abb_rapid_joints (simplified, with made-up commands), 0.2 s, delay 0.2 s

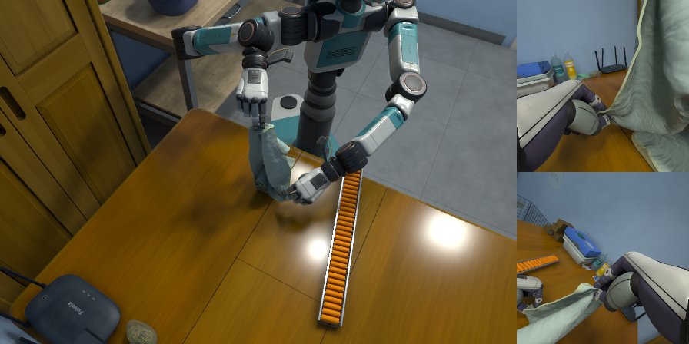R joints 113 92 -70 126 62 -78 51, 492 -428 1066, 38 -12 -92, 87 -30 40, 0, tips 15 39 123, 24 52 120, 7 54 124, -8 29 64, -17 31 56. L joints 86 -14 -84 47 111 -30 -6, 571 -366 823, -27 -55 -79, -60 74 -31, 0, tips 17 -45 122, 23 -58 122, 6 -51 124, -8 -28 67, -17 -31 58. Torso joints 240. Camera 1126 -614 1791, -55 16 -82, 27 96 0
T_ROB_R: MoveAbsJ [113.2,91.9,-69.7,125.9,62.1,-78.5,50.7], v10, fine, tool0;
T_ROB_R: g_MoveTo 0.0;
T_ROB_R: Set_thumb [15.0,38.6,122.9];
T_ROB_R: Set_index [24.4,51.7,120.3];
T_ROB_R: Set_middle [6.8,53.9,123.9];
T_ROB_R: Set_ring [-7.9,28.7,63.7];
T_ROB_R: Set_little [-17.3,31.4,56.2];
T_ROB_L: MoveAbsJ [86.1,-13.9,-84.2,47.2,110.6,-30.4,-5.8], v10, fine, tool0;
T_ROB_L: g_MoveTo 0.0;
T_ROB_L: Set_thumb [17.1,-45.5,121.7];
T_ROB_L: Set_index [22.9,-58.0,121.9];
T_ROB_L: Set_middle [6.1,-51.0,123.9];
T_ROB_L: Set_ring [-8.1,-28.2,66.5];
T_ROB_L: Set_little [-16.8,-30.5,57.7];
Set_torso [240.2];

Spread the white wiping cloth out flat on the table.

T_ROB_R: MoveAbsJ [114.3,92.5,-67.4,123.3,59.2,-75.9,47.8], v150, fine, tool0;
T_ROB_R: Set_thumb [21.3,77.8,99.4];
T_ROB_R: Set_index [18.7,33.5,111.2];
T_ROB_R: Set_middle [3.9,32.5,111.0];
T_ROB_R: Set_ring [-8.2,28.7,62.8];
T_ROB_R: Set_little [-16.7,31.2,57.3];
T_ROB_L: MoveAbsJ [97.6,-4.9,-91.5,62.4,103.5,-20.6,11.2], v400, fine, tool0;
T_ROB_L: Set_thumb [20.9,-79.3,99.8];
T_ROB_L: Set_index [20.6,-42.6,116.5];
T_ROB_L: Set_middle [3.6,-30.3,110.6];
T_ROB_L: Set_ring [-8.1,-28.3,63.6];
T_ROB_L: Set_little [-16.5,-30.6,57.3];
